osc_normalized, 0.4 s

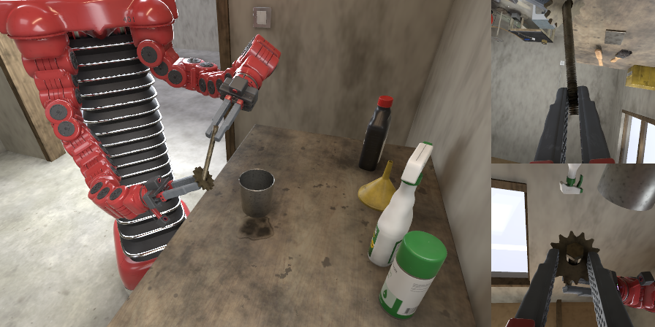R 721 125 1030, 52 75 41, -79 61 -11, 32. L 737 171 1157, 52 -73 -44, 71 66 -25, 10. Camera 1273 3 1462, -75 33 -57, 42 91 -2

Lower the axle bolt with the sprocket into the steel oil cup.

[-0.130, -0.189, -0.104, 0.000, 0.000, 0.000, 0.20, 0.008, 0.158, 0.042, 0.108, -0.034, 0.006, 1.00]
